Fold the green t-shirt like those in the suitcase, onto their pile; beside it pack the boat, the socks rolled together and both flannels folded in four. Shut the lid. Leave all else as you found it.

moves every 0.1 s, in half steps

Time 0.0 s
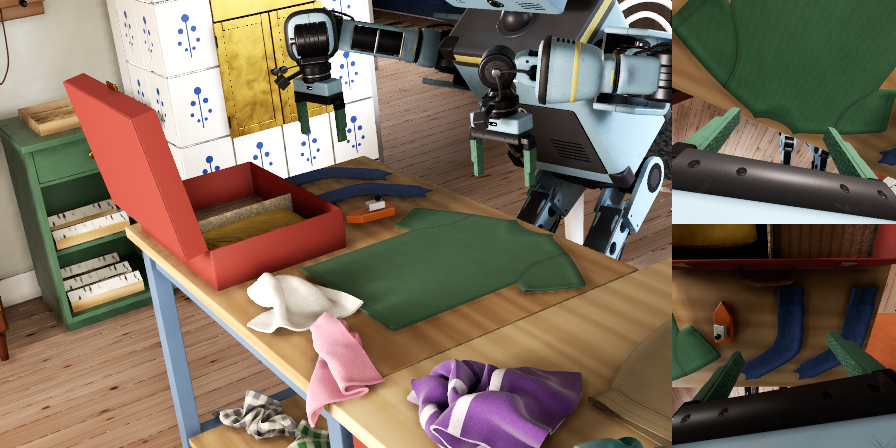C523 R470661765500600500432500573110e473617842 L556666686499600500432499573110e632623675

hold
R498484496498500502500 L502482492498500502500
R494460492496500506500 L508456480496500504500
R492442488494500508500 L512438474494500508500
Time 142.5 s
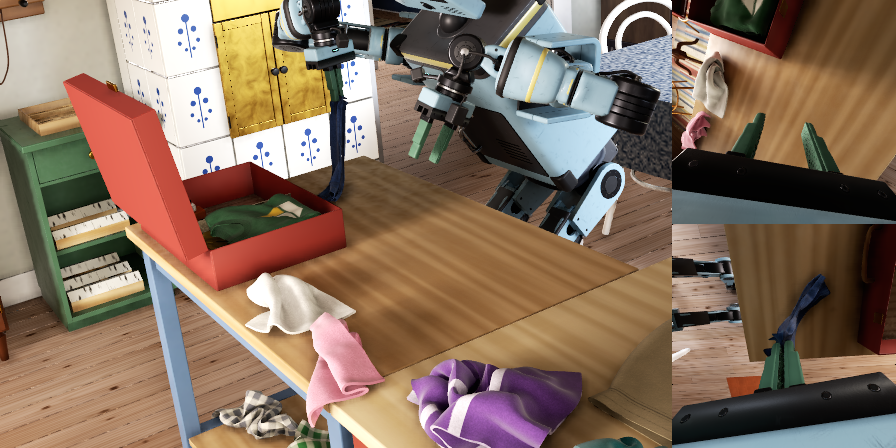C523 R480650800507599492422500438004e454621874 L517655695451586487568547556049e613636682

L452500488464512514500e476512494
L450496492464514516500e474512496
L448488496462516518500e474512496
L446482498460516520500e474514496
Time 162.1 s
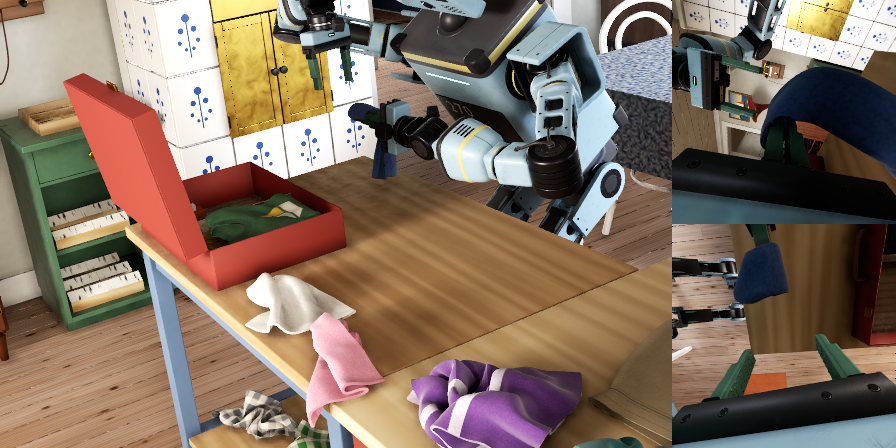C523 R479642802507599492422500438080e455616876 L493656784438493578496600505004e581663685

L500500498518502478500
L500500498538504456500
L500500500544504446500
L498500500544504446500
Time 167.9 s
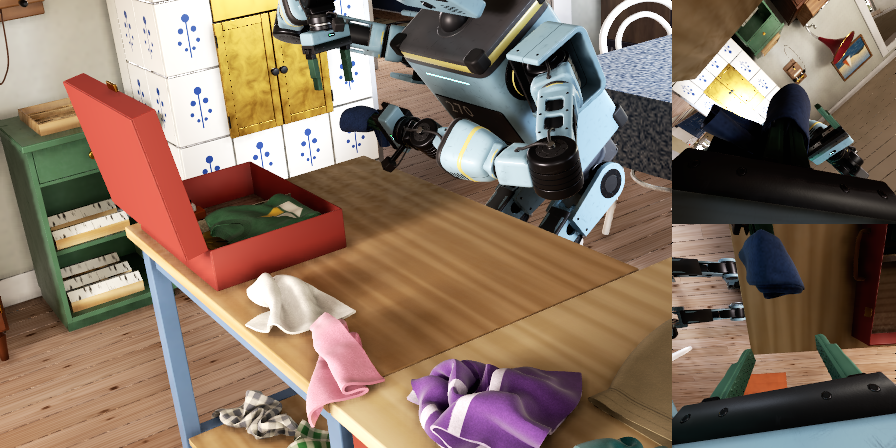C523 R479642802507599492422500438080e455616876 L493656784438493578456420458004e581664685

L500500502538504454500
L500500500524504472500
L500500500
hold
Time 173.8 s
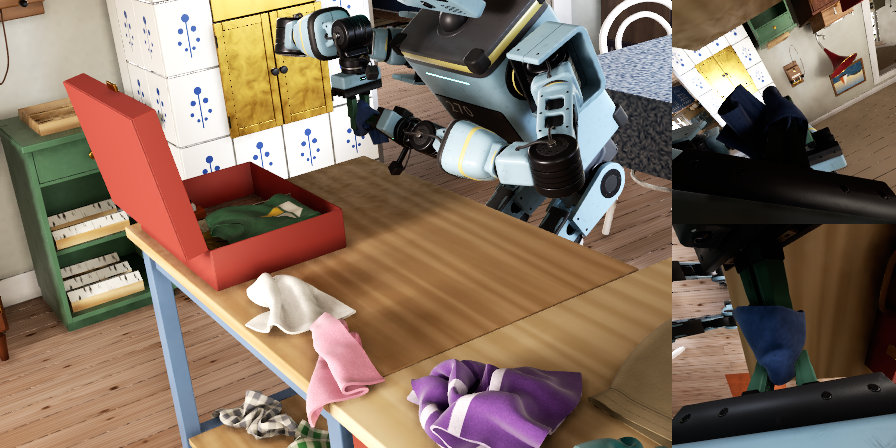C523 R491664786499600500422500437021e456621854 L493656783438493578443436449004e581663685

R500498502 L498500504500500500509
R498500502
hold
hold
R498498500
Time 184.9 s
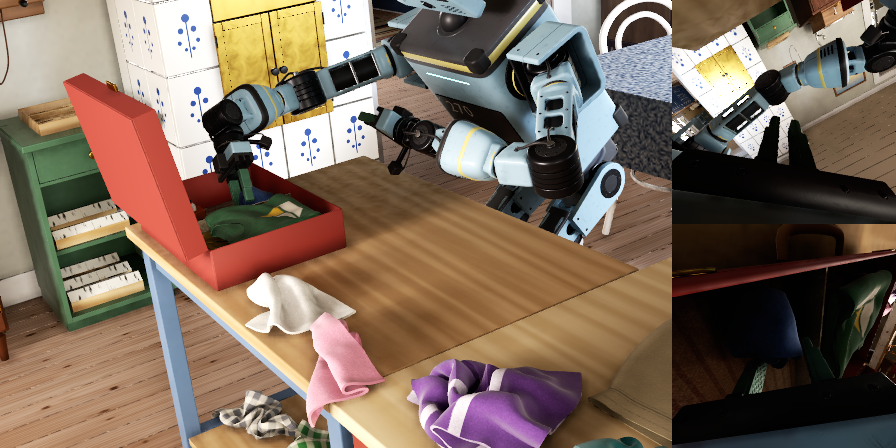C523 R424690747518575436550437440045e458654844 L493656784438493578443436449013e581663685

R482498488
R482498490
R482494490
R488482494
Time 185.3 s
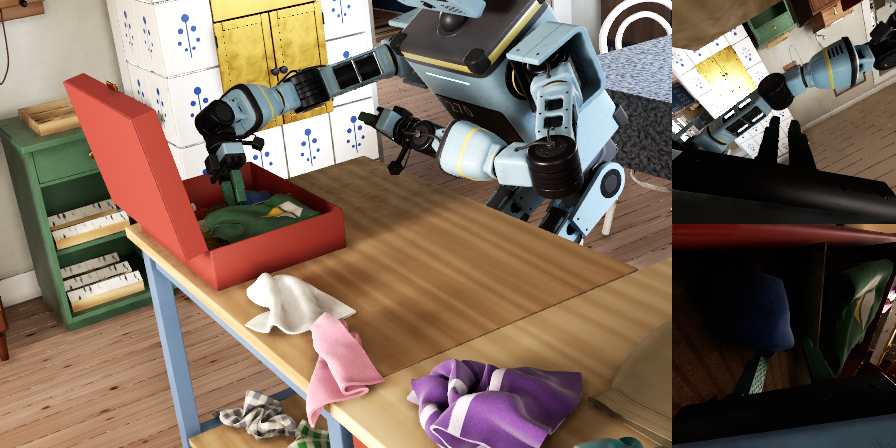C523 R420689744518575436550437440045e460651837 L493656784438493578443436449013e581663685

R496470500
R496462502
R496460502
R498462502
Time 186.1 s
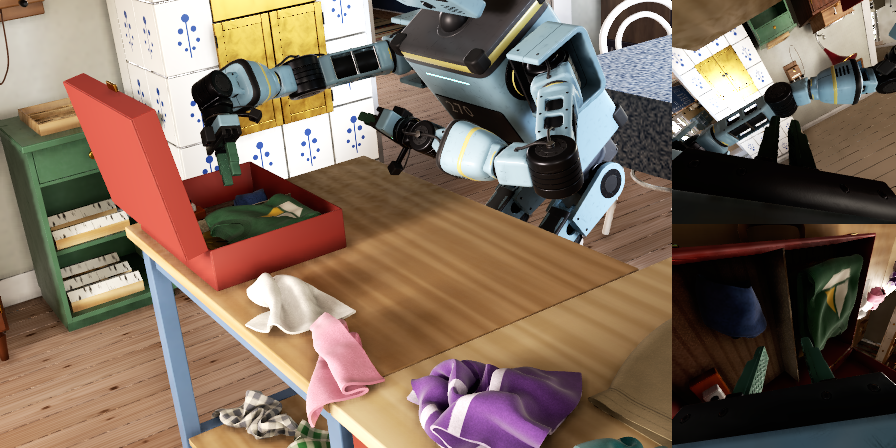C523 R420673746513579440545441433045e459642839 L493656784438493578443436449013e581663685

R518456516520526500500e492460520
R518456516520524500500
R516458516520522500500
R512474510512514500500
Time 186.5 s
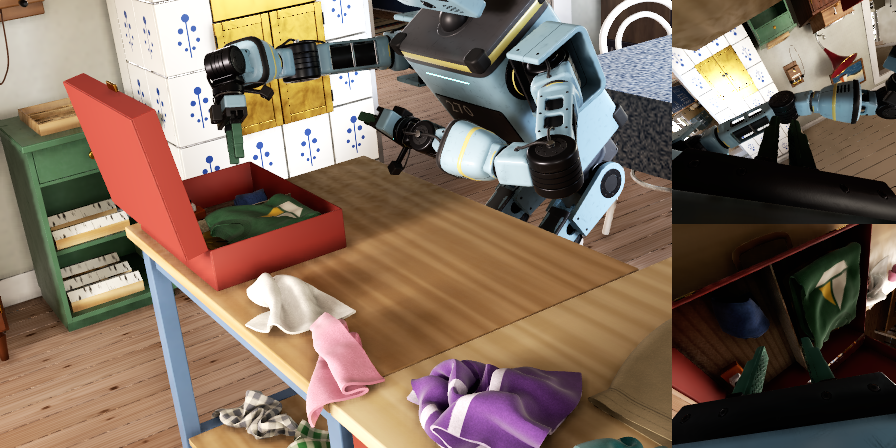C523 R423663749503587451532452418045e458633842 L493656784438493578443436449013e581663685

R504490502
R498500500502500500500
hold
hold
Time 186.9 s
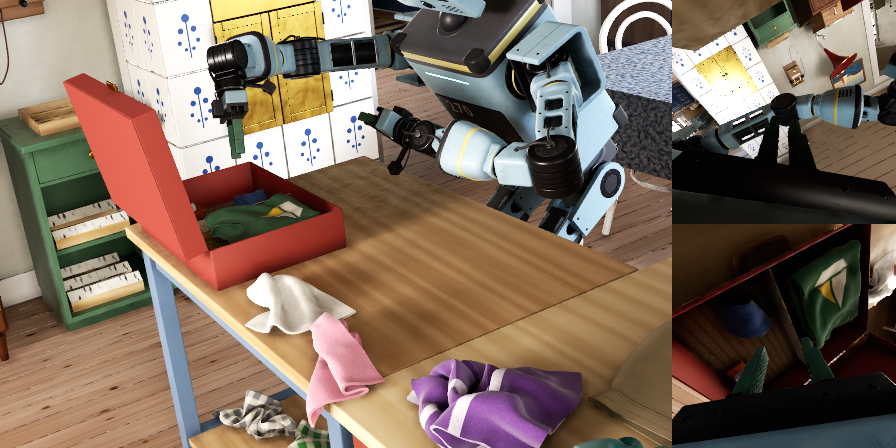C523 R424662749502588453530454416045e458632841 L493656784438493578443436449013e581663685

R504498502498514496500 L486498498486496504503
R508494504498530492503 L470496494472492510505
R510494504498536490500 L464498492466490512500e472466498
R508492504498536490500 L464500488466490510503e476470498
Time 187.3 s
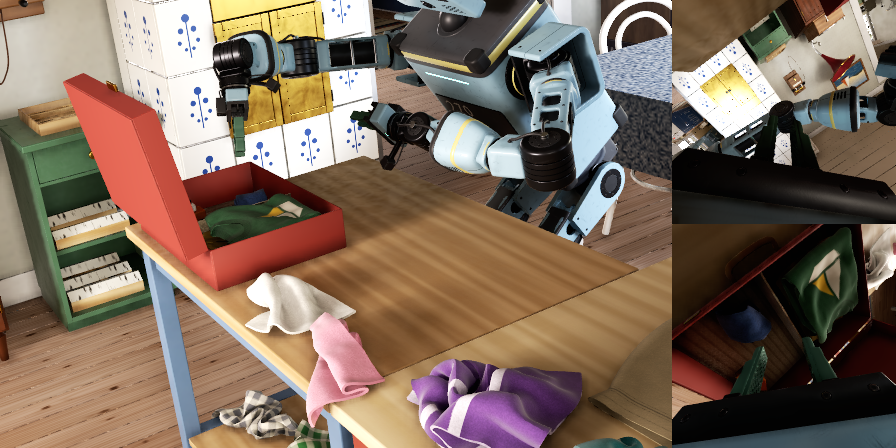C523 R425661750498587452513452413048e457632845 L488656783435502576449425458018e577658685

R510492504498534488500 L462500482466490508500e478472500
R510492504498534490500 L462500478466490508500e480470500
R508494504498534490500 L462500476466492508500e480468500
R508494504498534490503 L464500474466492506505e482474502
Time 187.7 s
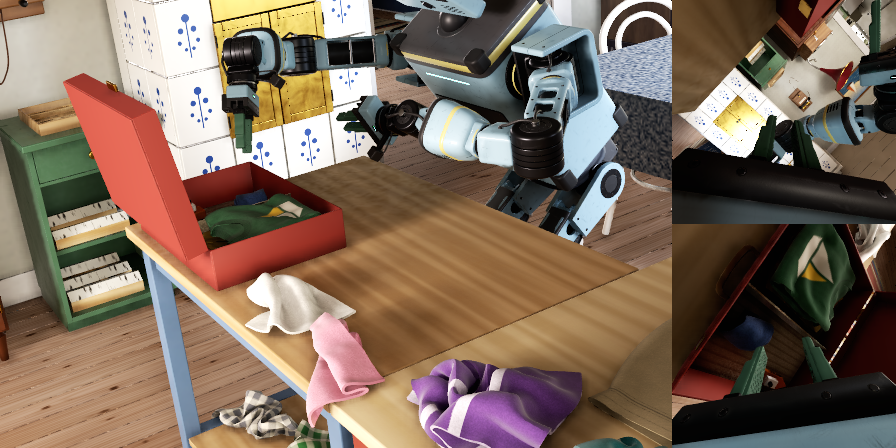C523 R427659751492587452487451414048e456632848 L480656779429515569457413475021e572652685

R508494504498536490500 L466500472466492506500e484468502
R510492504498536490500 L466500468466490506503e484456502
R510494506498534490500 L466500466466490504500e482450504
R510492506498534490503 L468498464466492502503e486450504
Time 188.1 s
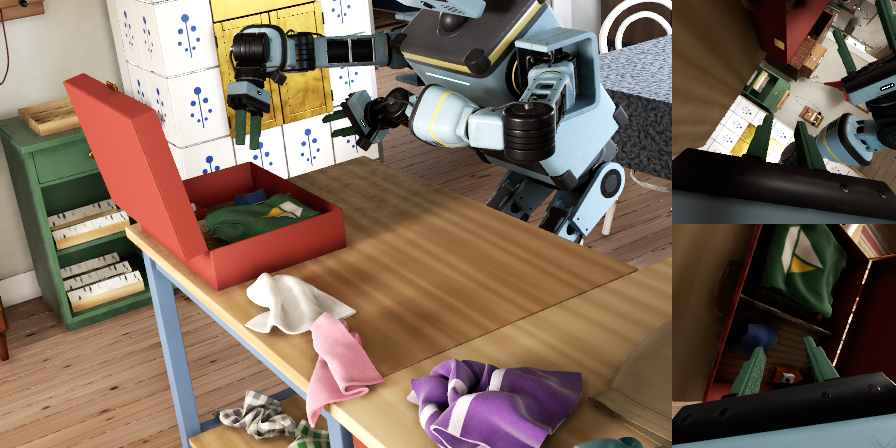C523 R429658752486587453461451422051e455630850 L472656772424528558462408496029e569643685

R510494506498536488500 L470496462466494502500
R508494504498536490500 L472496460466494500500
R508494504498534490500 L476498460466492498500
R510494506498534490500 L478496458466494498505
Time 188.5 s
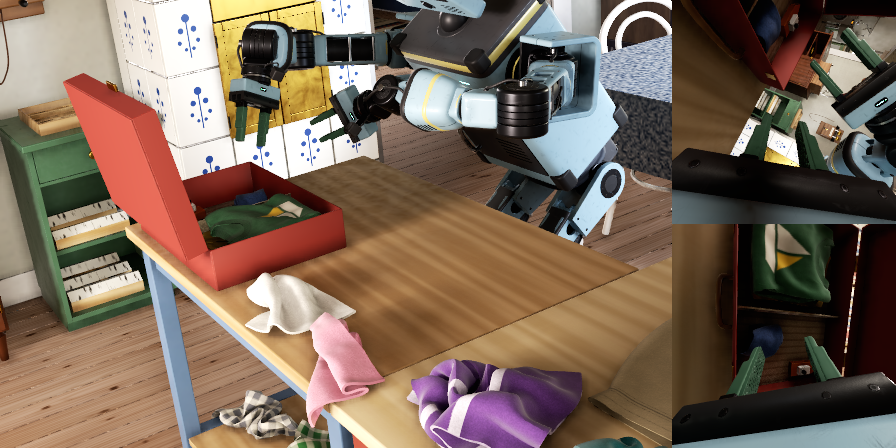C523 R431656753481588456438454436054e455629850 L466655764421541545462409517032e567633687

R510494506498534490500e502486502 L478496456468494498500
R510494506498536490503 L482494456468494496503
R510492504496536490500 L484494456468496494500
R512494506498534490500 L486494454470496494500e498460510
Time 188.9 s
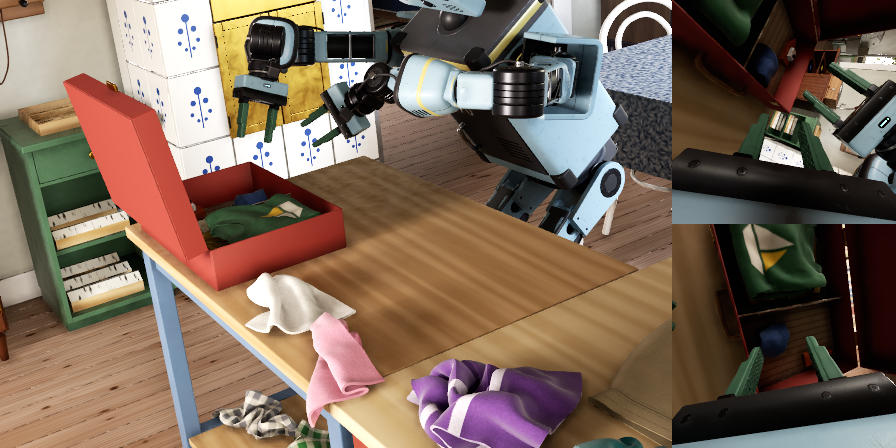C523 R433655754476588460420459456057e456626850 L462654754421552531459417537040e565624688

R510492506498534490500 L490492454470496492500e496462512
R510494506498534488500 L494492452470498490505e500464510
R510492506498534488500 L494492452472498490500e500466510
R510496506498536490504 L498494454474498488503
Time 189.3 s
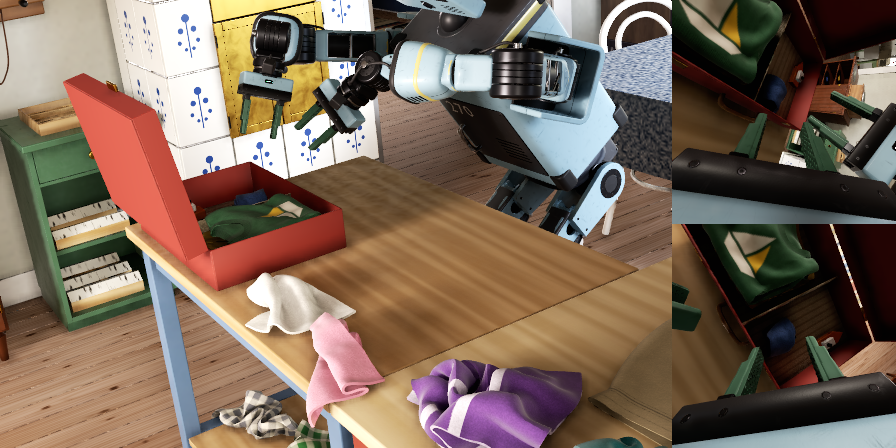C523 R436653755474590465408466479057e457625849 L460653744424562517454429554045e565617691

R510494506498536490500 L500492454474500486500
R512494506498534490503 L502490454476500486503
R512492506498534490500e506486490 L506492454476500486500
R512494506498534490500e506484492 L510494454478500484503
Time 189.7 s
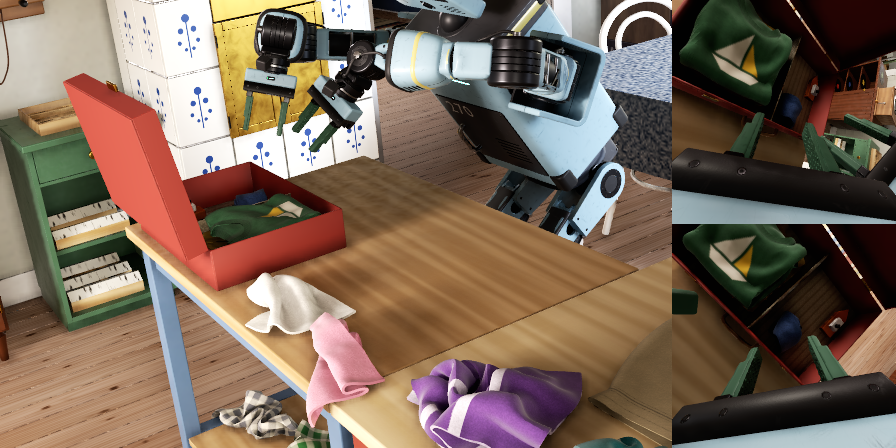C523 R438652757472592471404473505062e458623847 L460651734430572504448445565051e565612692

R510494506498534490500 L512492456480502482500
R510494506498536490500 L512492458482504482500
R512494506498536490503 L514494458482504480500
R512492506498534490500 L518494460484504480505e494502502
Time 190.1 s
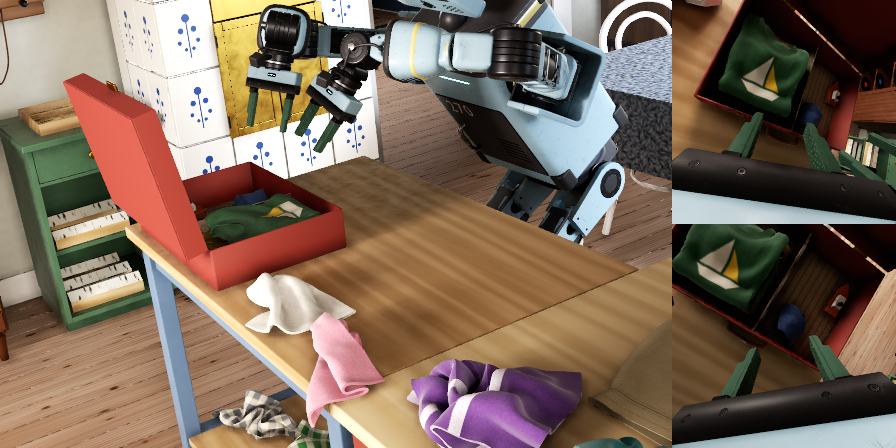C523 R440651758472593476407480531065e459621845 L463649725441580495443463573054e565609694

R512492506498534490500 L522494462486504480500
R512494506498534490500 L524496462488506478503
R512494506498534490500 L524492464488506478500
R512494506498534488503 L526494466490508478503
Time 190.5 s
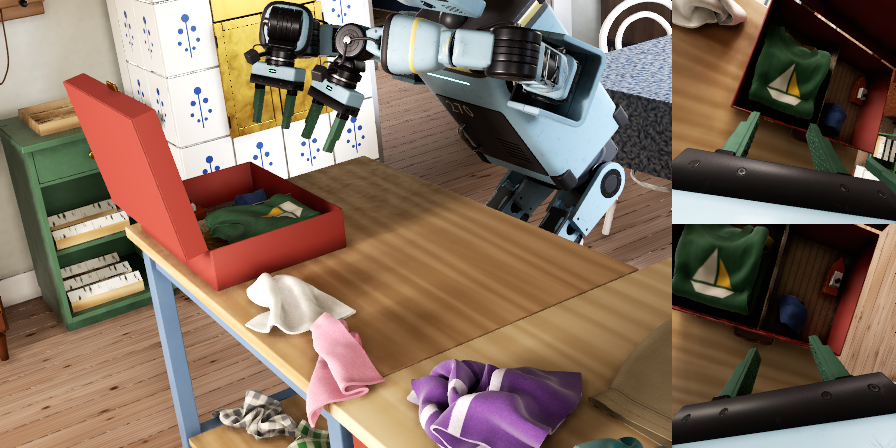C523 R443649759474595482417488554065e460620843 L468648716453588488442479579062e565608694

R512494506498536488500 L528496468492508478500
R512494506498536490500e506490494 L530496468494508476500
R512494504498534490500e506490496 L530496472498510476500
R512494506498534490500e506490492 L532496474500510476505
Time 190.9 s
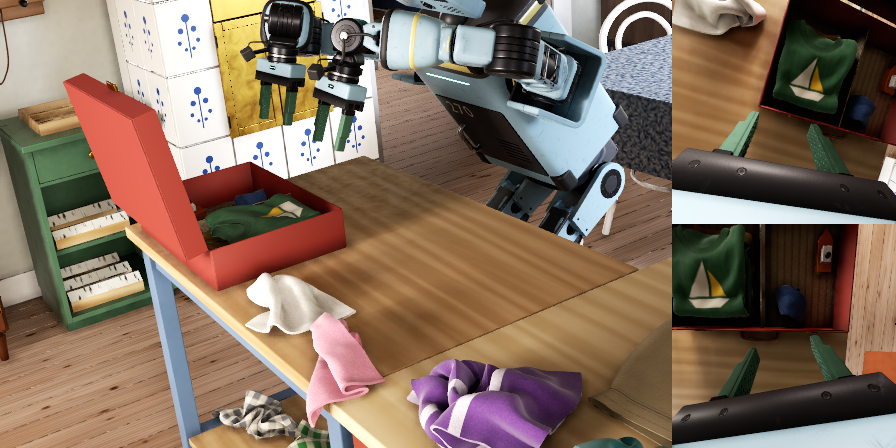C523 R446648760478597487433495574068e461618841 L474647710468594487445493583065e565608695

R514494506498534490500e504496492 L534498474500512476500
R512494504498532490503e504496494 L534500476502512478500
R508496502498520494500e502496498 L520498486502506486500
Re500500498
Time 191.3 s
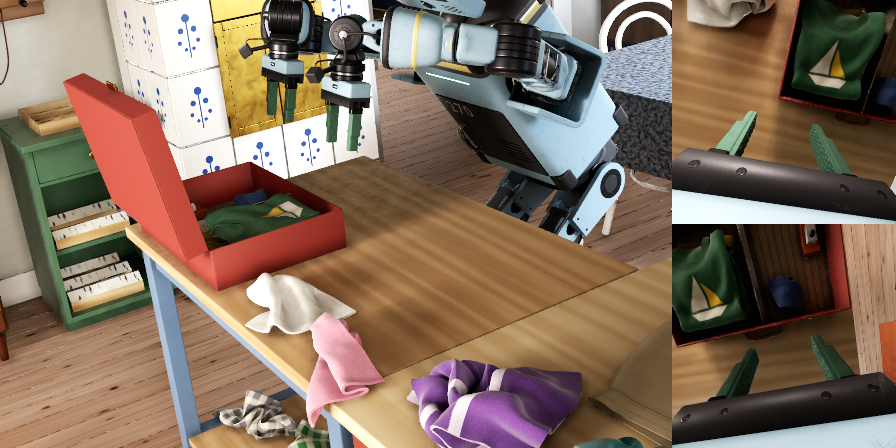C523 R448647761482598490451500587071e462617840 L480647705481598490451499587070e565607695

hold
L500500500
hold
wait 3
B501502500
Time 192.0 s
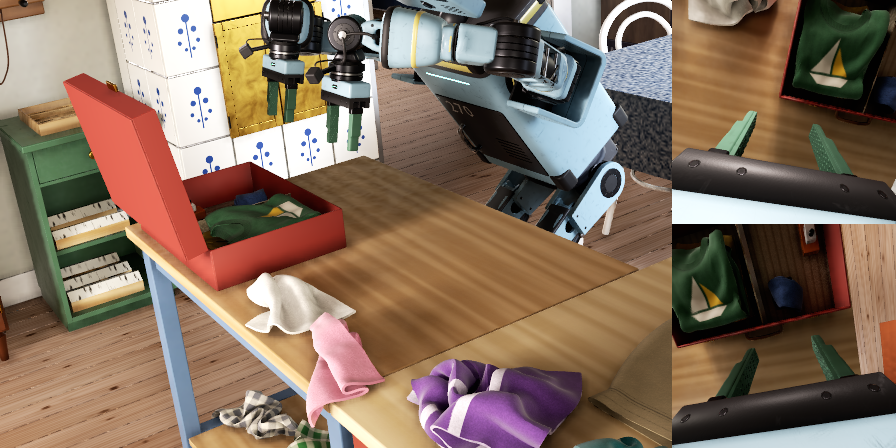C523 R448647761482598490451500587071e462617840 L480647705482598490451500587070e565607695

B502505500
B502509500
B503512500
B504516500
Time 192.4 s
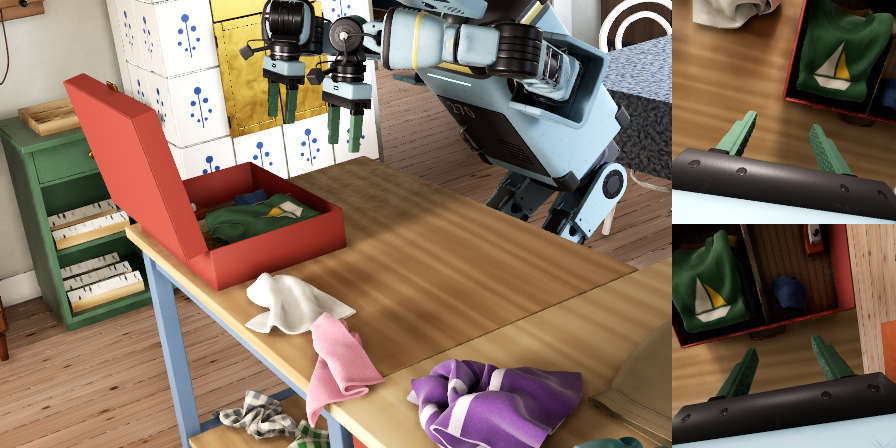C523 R449647758482598489451500587071e463617837 L481647702482598490451500587070e566607691

B505519500
B506522501
B507525501
B508528500
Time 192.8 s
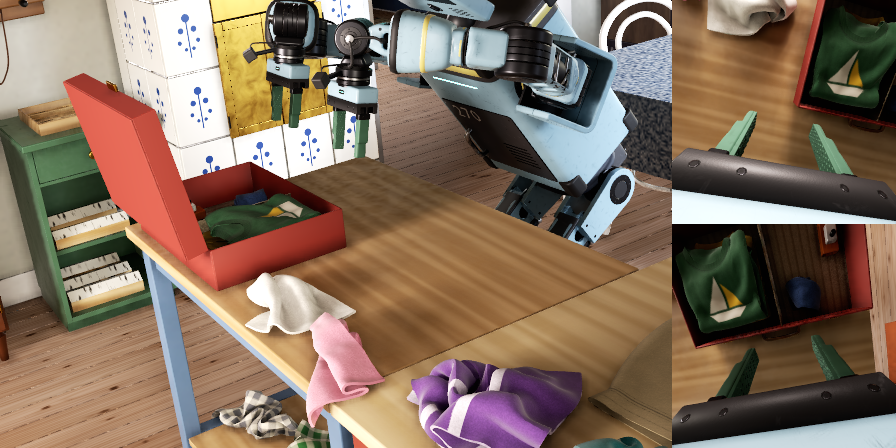C523 R451647748482598489451500587071e465617827 L484647692482598490451500587070e568607682

B508530500
B509532501
B509534501
B510535500
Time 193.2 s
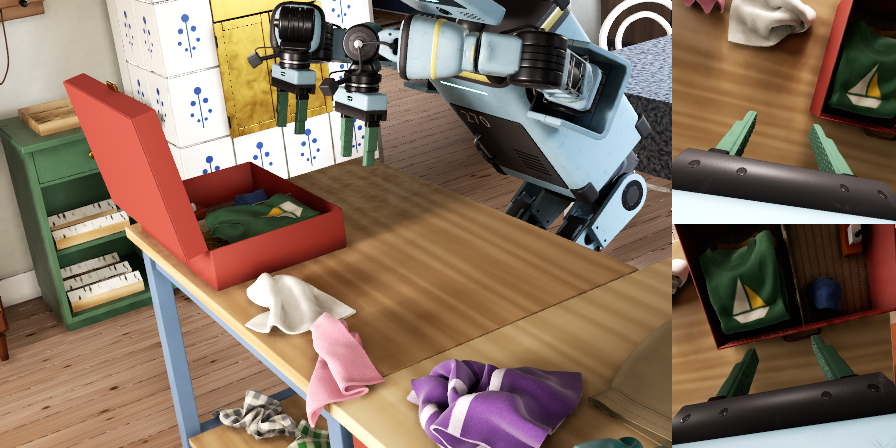C523 R455647736482598489450500587071e469617813 L487647680482598490450500587070e572607668

B510537500
B510538501
B511539501
B511539501
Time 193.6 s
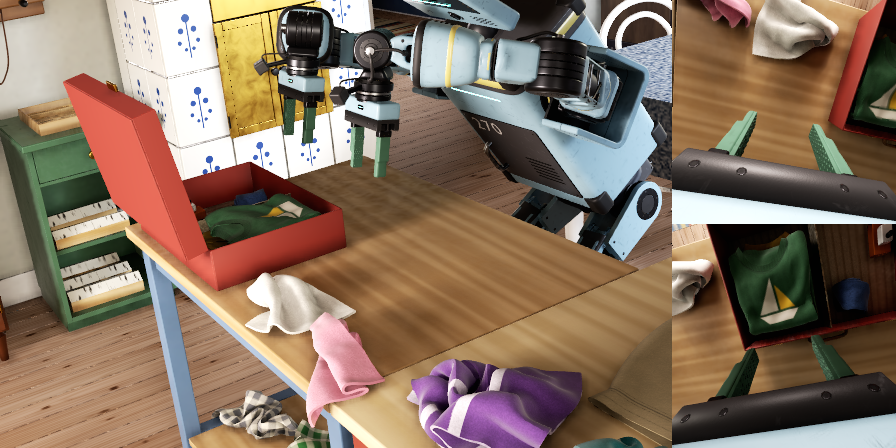C523 R460647718482598489450500587071e473617797 L492647661482598490450500587070e576607652

B511539500
B510539500
B510538501
B510537501
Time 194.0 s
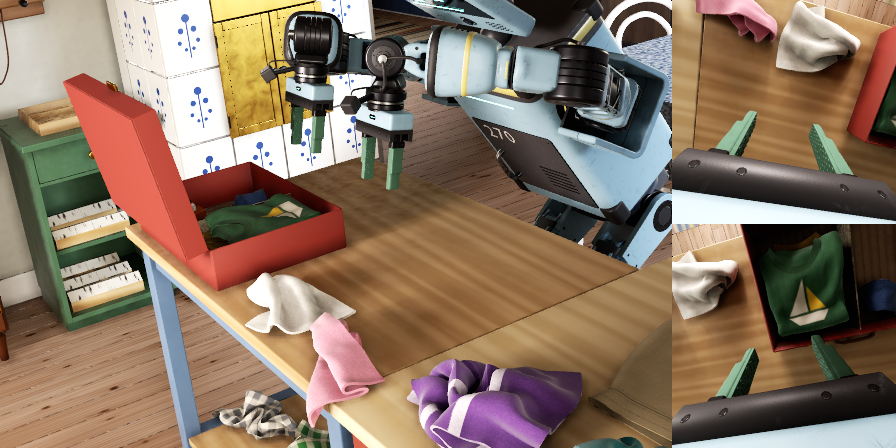C523 R464647700482598489450500587071e477617779 L497647644482598490450500587070e581607635

B510536501
B510534500
B509532500
B508530500
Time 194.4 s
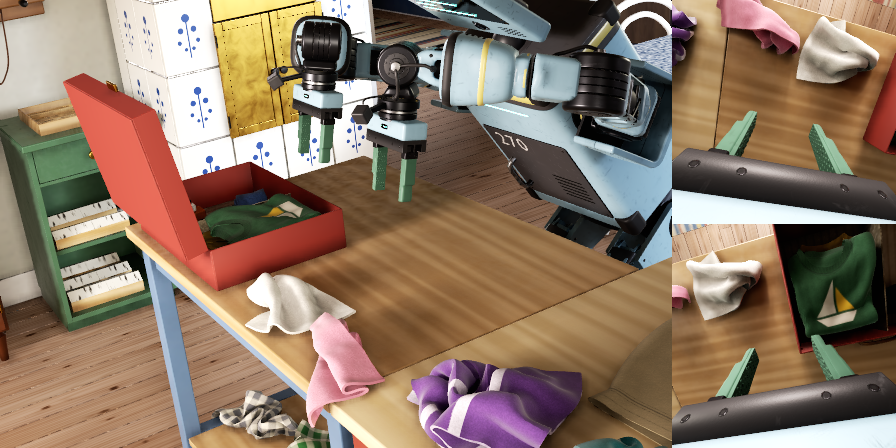C523 R468647685482598489450500587071e481617764 L500647629482598490450500587070e585607619

B507528501
B507525501
B506522500
B505519500
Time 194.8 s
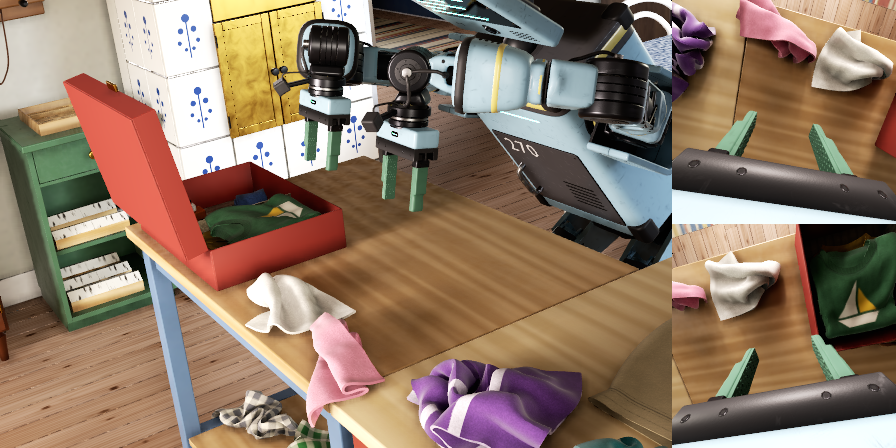C523 R471647675482598489450500587071e484617753 L504647619482598490450500587070e588607608

B504516500
B504512500
B503509500
B501505500
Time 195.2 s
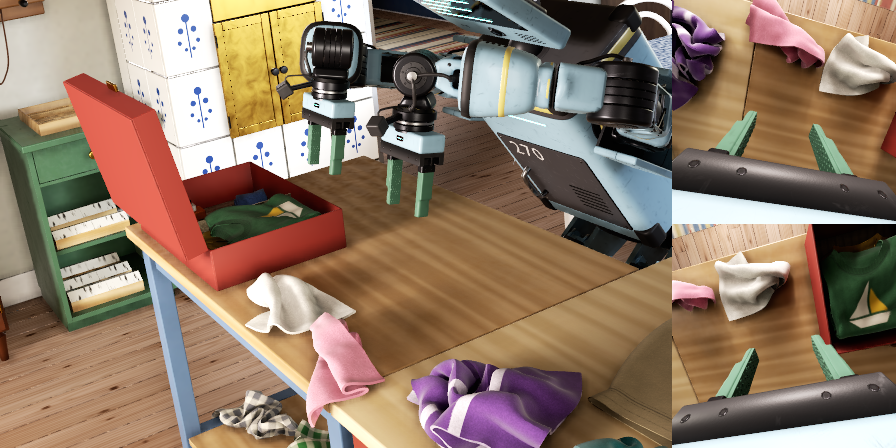C523 R473647668482598489450500587071e486617747 L505647612482598490450500587070e590607603

hold
hold
hold
hold
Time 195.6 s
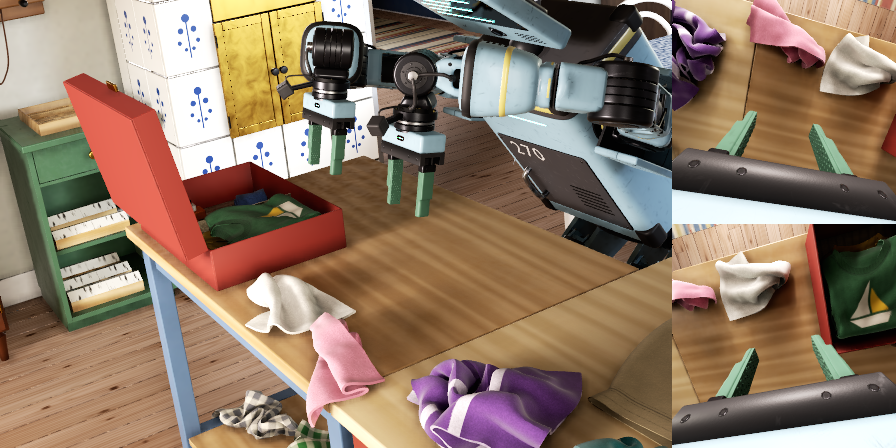C523 R473647668482598489450500587071e486617747 L505647612482598490450500587070e590607602

hold
hold
hold
R502502506500492500500 L492508504500516496497
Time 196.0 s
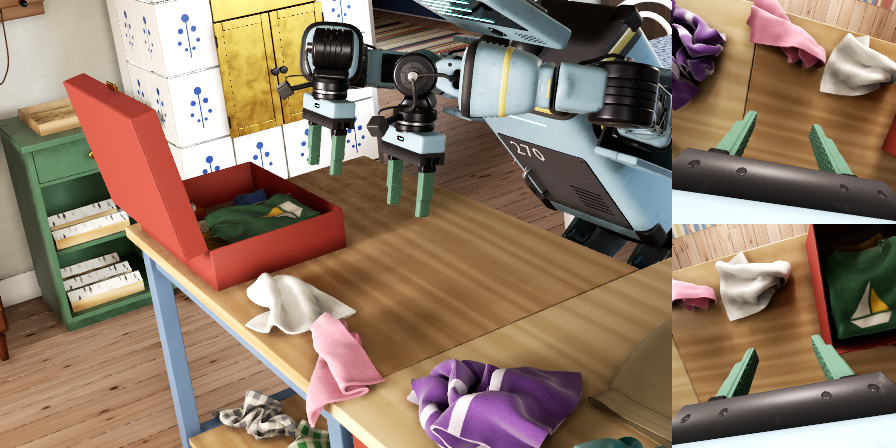C523 R473647668482598489449500586071e486617747 L505647612482598490451500587070e590607602

R506502512500482500497 L484518508498530492496
R506502514498478500500 L478522512498536490500
R506502516498480502500 L478522512498538490500
R506502516500480502500 L480520510498538490500
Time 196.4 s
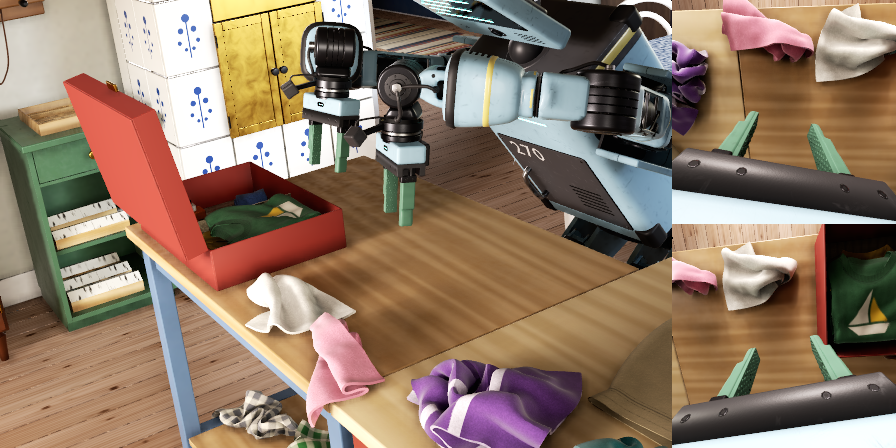C523 R474647671483597485437500578068e483619752 L501652614487599493477504597066e584610604

R506502514500480500500 L482522510498536490496
R506504514500480500500 L480520510500536490500
R506504514500480500497 L480522510500536490500e468504518
R508502514498478500500 L480520510498536490500
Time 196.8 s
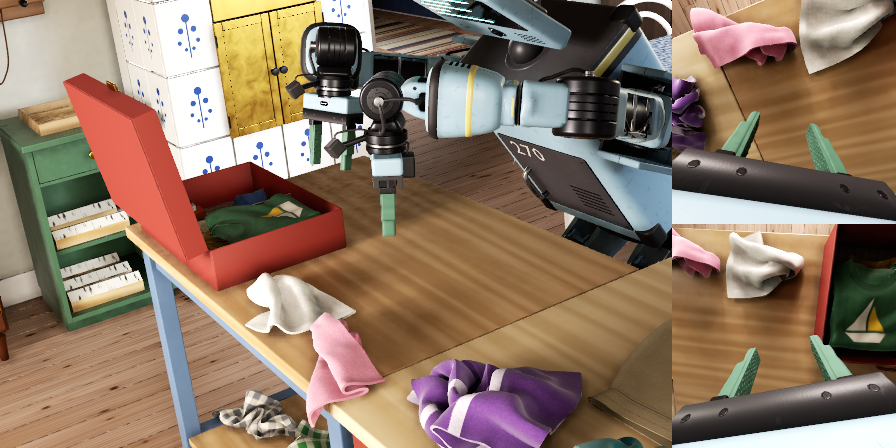C523 R476648674485597483426500567065e481620756 L497656617493600495505506600062e577612607

R508502514498478500500 L480520510498536490496
R506502514500480500500 L480520508498536490500
R506504514500480500500 L480520508498536492500
R506504516500480500500 L482522510498536490500
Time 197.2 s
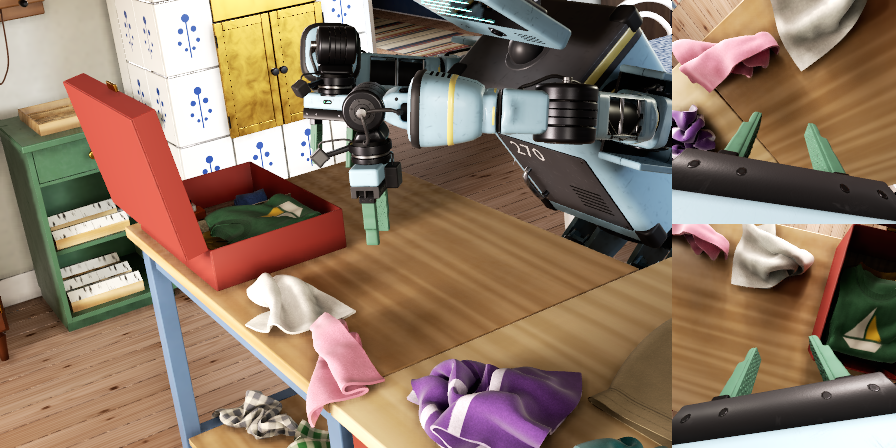C523 R477648677488597480416501554065e480622760 L492660618498600494532506595058e570615612

R508502516500480500500 L480522510498536490496
R508502514498480502497 L480520508498536490500
R506502514498478502500e494504524 L480520508498536490500
R506502514500478500500e496498522 L480520510498538490500
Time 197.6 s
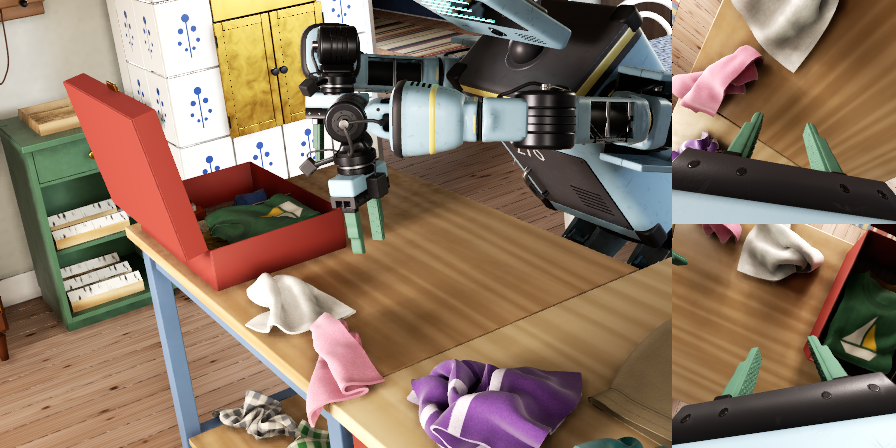C523 R479649681490597477408500540062e478624764 L488665621504600492557504582054e563618617

R508502516500480500500e496502516 L480522510498538490496
R508502516500480500500 L482522508498536492500
R508502516498480500500 L484522506498536492500
R510504516496480500500 L484524506496536494500
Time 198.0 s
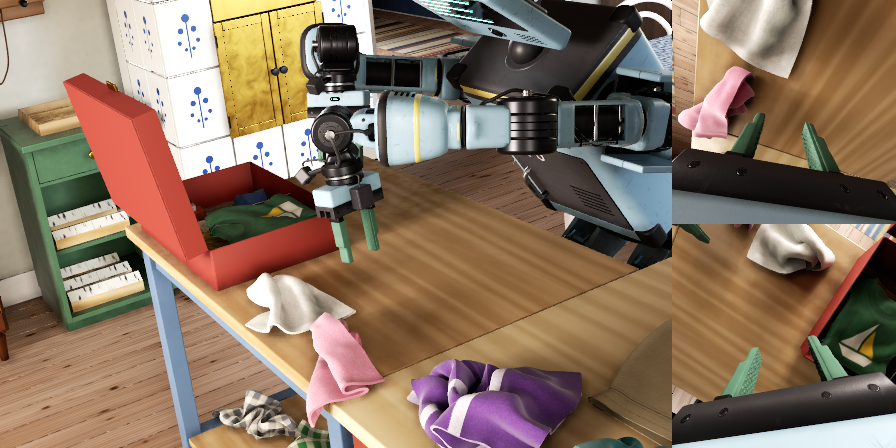C523 R481649684493596474403500526062e477625768 L484670622508599489578501563050e557621623

R510504516494480500500 L484524508494536496497e486502518
R510504518494480500500 L486526508492536498500e494500510
R512504518494480500500 L488526508492536498500e492508506
R512504518494480500500 L488528506492536498500
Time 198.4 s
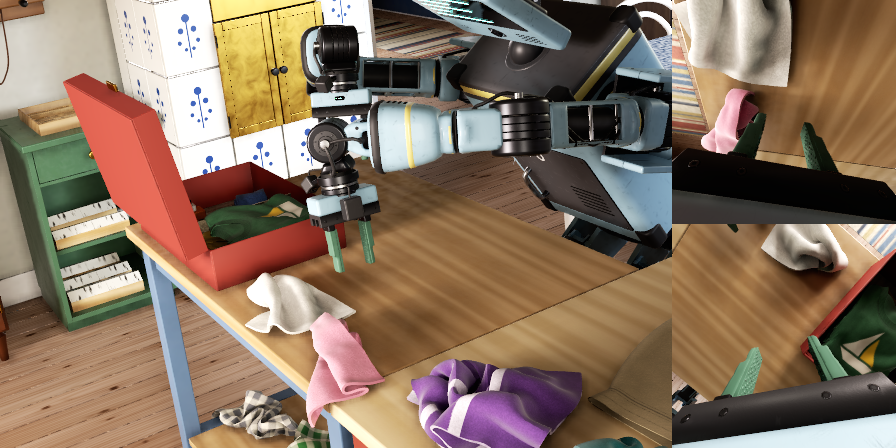C523 R483650688497595469401501511062e476628774 L481676624506598481592502540047e555623625

R512502518494480500500 L486528506492536500497
R512504518494480498500 L488528508492536500500
R512504518494480498500 L488528508492536498500
R512504518494482500500 L488528506492534498500
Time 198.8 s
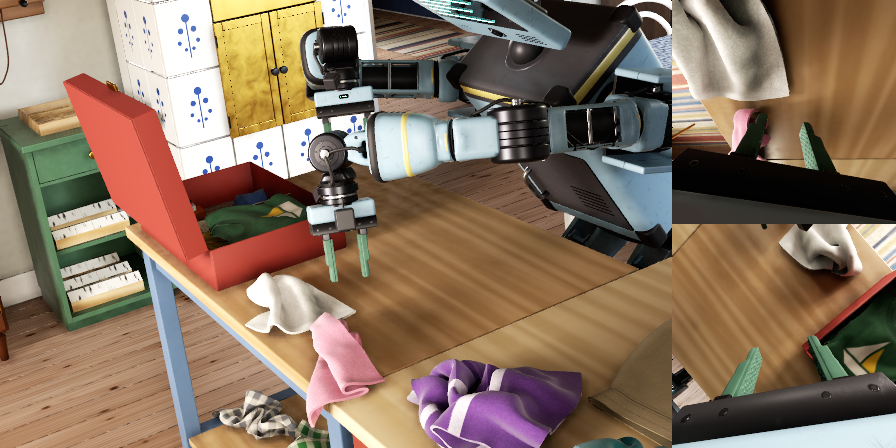C523 R485651691502594465400501498062e475631780 L479681625502597475599503517044e554625625

R512504518494482500500 L486528508492536498500
R512504518492480500500 L488528508492536498500
R512502518492480500500 L486528508494536498496e500502502
R512504520494480500500 L486528508494536498500e498504502
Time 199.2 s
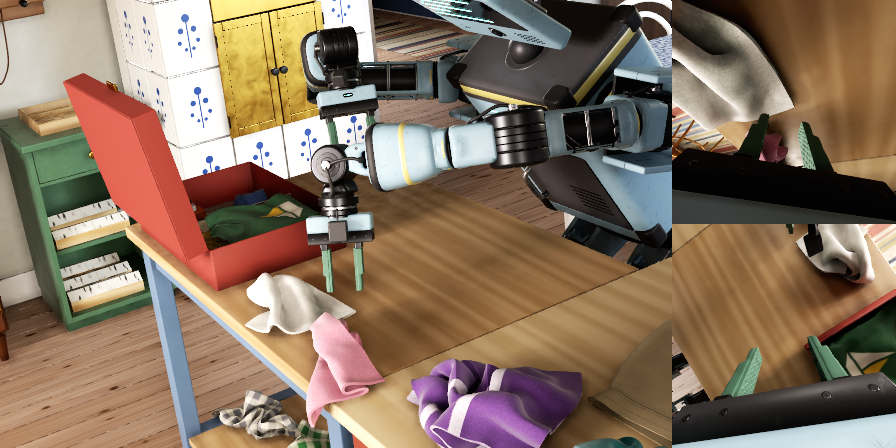C523 R488651696508591460402500481062e475635786 L476688627495595469599501486040e553627626

R512502518494480500500 L488524508492534500500
R508502510 L494516504494520500500
L498504500
hold
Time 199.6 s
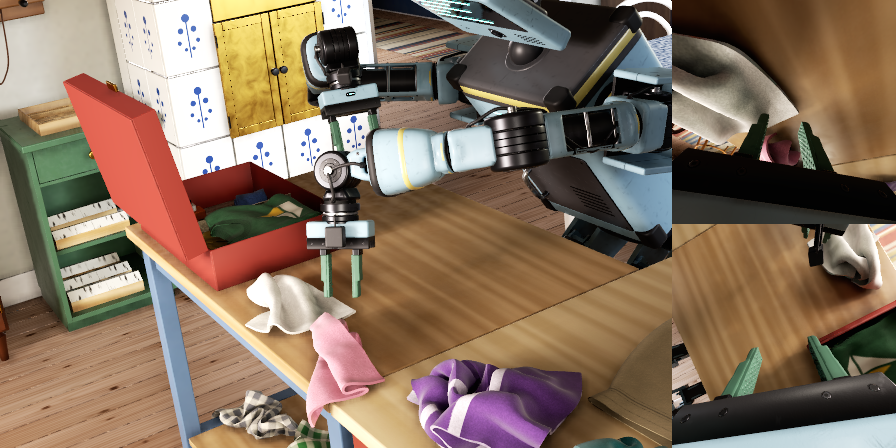C523 R490652698510591459403499475062e475636789 L474691628491594467597500474040e553628626

hold
L496510498
L494520494
L492524492
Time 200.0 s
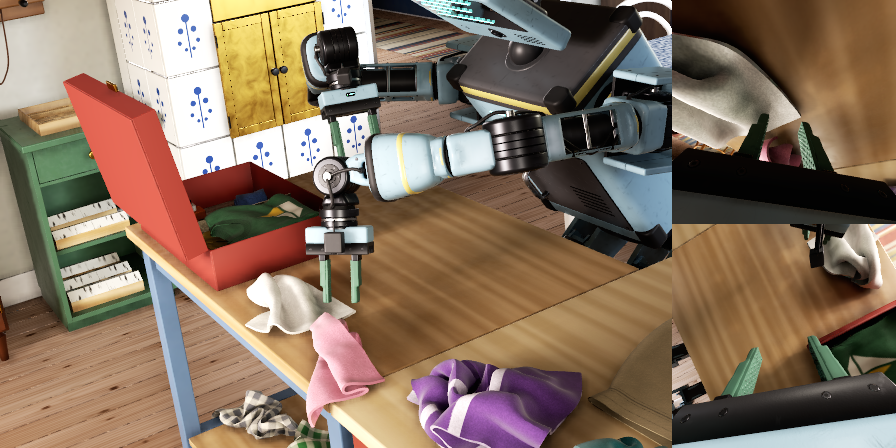C523 R490652698510591459403500475062e475637788 L474693627491594467597500474040e553630626

L492522492
L496518496
L500514498
L500510500
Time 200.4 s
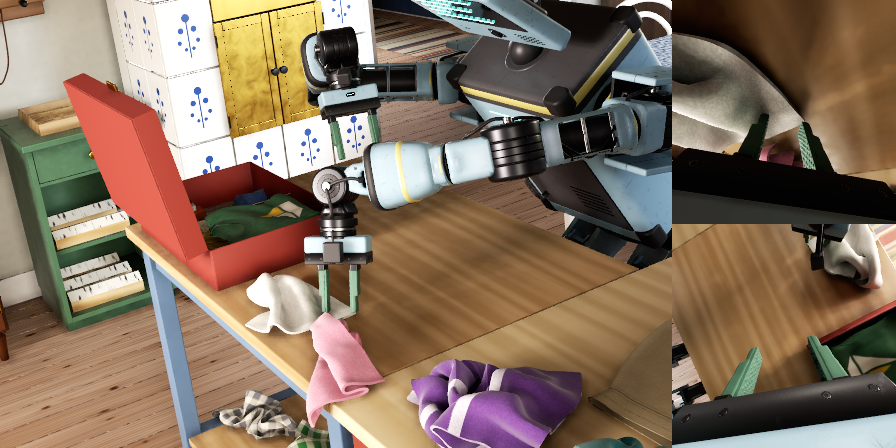C523 R490652698510591459403500475062e475636788 L473697626491594467597500474040e552633627

L500510500
L500508500
L500508500
R498502500
hold
L500508500502502498494
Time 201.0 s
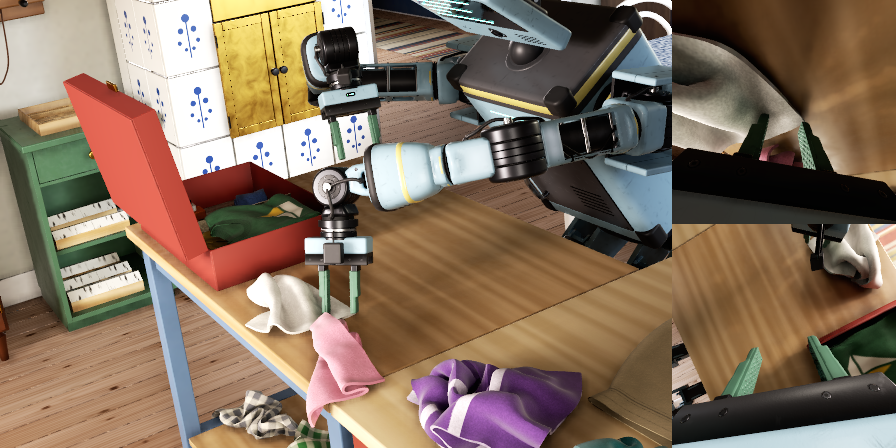C523 R490652698510591459403500475062e475637789 L473697626490594467597501474040e552633627

L498508500
L496508500500500498490
L496506500
L496506502500500500496
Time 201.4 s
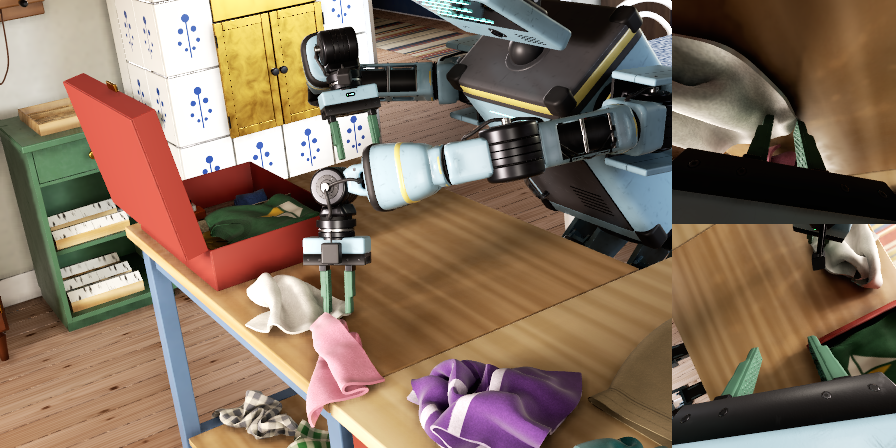C523 R490652698510591459403500475062e475637789 L472697627491594467596500474028e551633627

L496506502
L496506502500500500494
L496506502
L496506500500500498495
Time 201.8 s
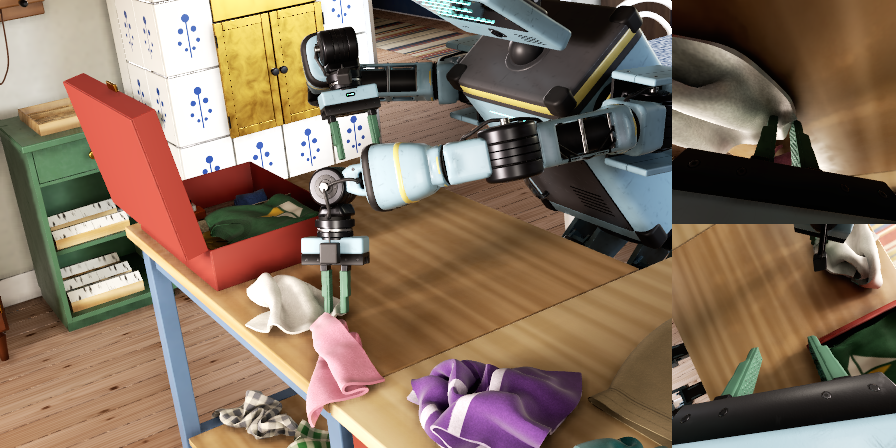C523 R490652698510591459403500475062e475637789 L471697627490594467596501474017e551634628

L494506500
L496506502500500500494
L496504502500500500494
L496504502
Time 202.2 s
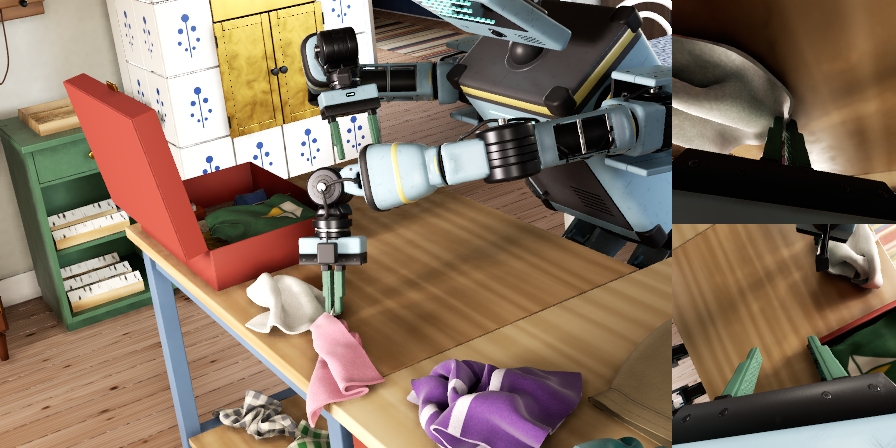C523 R490652698510591459403500475062e475637789 L470697627491594467597500474006e550634629

L496506502
hold
L498504500502500500490
hold
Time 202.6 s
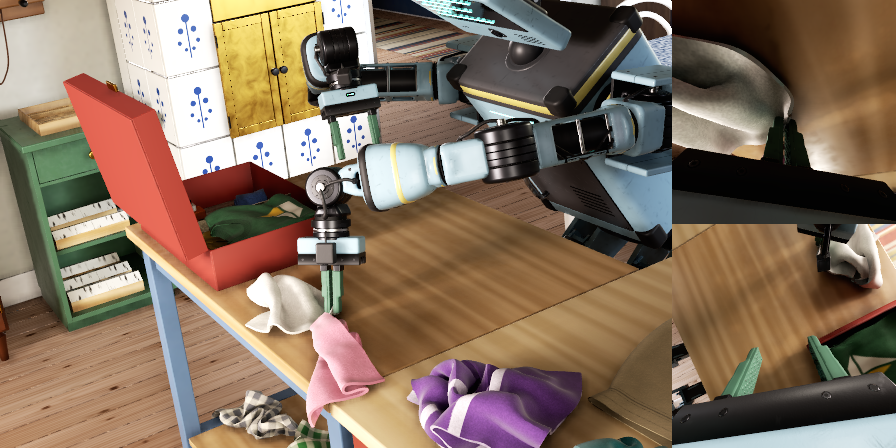C523 R490652698510591459403500475062e475637789 L470697627491594467597501474004e550634630

hold
hold
R496498510498496498500 L508482506502496498500
R494498518496492498500e502504526 L514460514504494498500
R494498524494492498500e504502532 L516446516506492500500e510464492
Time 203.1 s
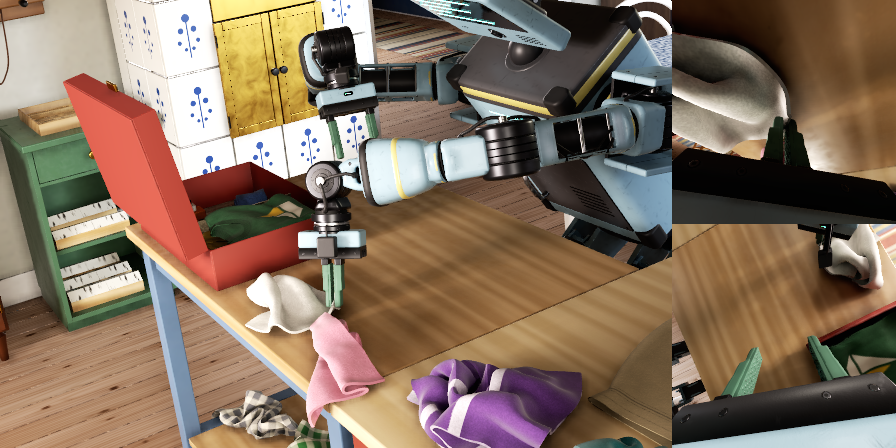C523 R489652699512590458404500473062e476637791 L471694628492594468597500476004e551632629

R496496524494492498500 L518444518506492498500e508464496
R494496522494492498500 L518444516506492498500e510466494
R492500522496492498500 L518448516506492498500e508470496
R492498520496492498500 L518446516506490498500
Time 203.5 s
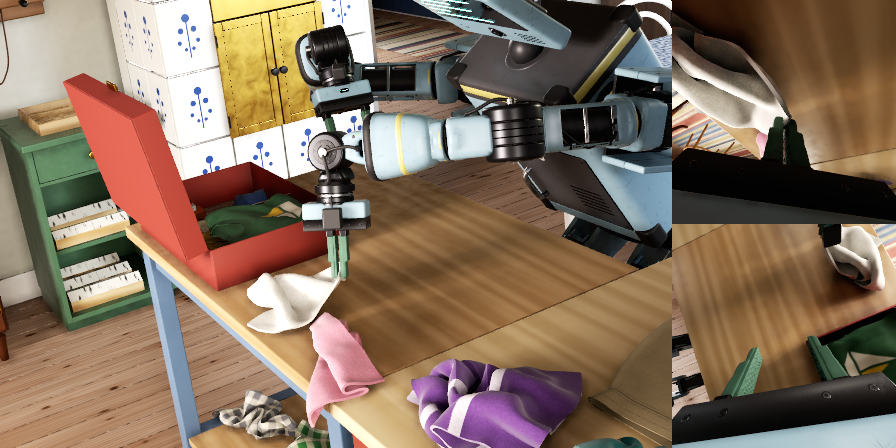C523 R488651704516588455406500466062e477639797 L475681632494596472598501482004e553624628

R494496520494492498500 L520448516506490498500
R496498518494492498500 L522450516506488502500
R496498516496492498500 L524450518508486506500
R496498512498494498500 L526448518510486508500
